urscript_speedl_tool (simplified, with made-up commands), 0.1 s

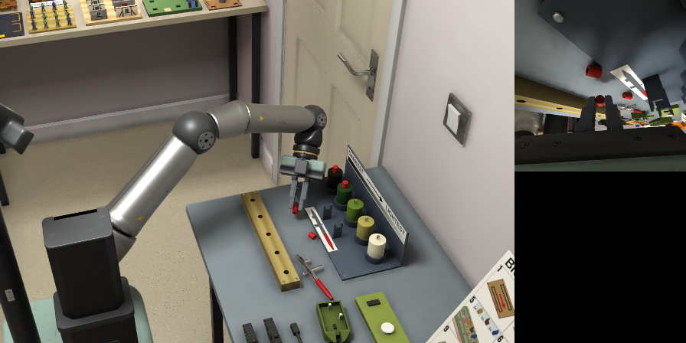R 110 1200 1327, -17 72 -67, 97 0 -25, 13. Base. Camera 1241, 1 63 77, 100 -1 0

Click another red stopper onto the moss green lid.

speedl(in_tool([-0.054, 0.034, -0.063, 0.20, 0.46, 0.21]), a=5)
rq_move(240)
set_base([0.000, 0.000, 0.00])
